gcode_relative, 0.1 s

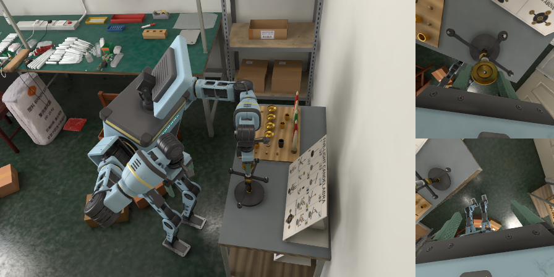R 390 -246 413, 0 0 -100, -10 -99 0, 110. L 519 49 239, 0 0 -100, 49 -87 0, 55. Base. Camera 950 -772 1445, -41 54 -73, 86 49 -12

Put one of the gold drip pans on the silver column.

T2 G91 G1 X-0.6 Y0.7 Z-2.0 A0.0 B0.0 C0.0 S41.6
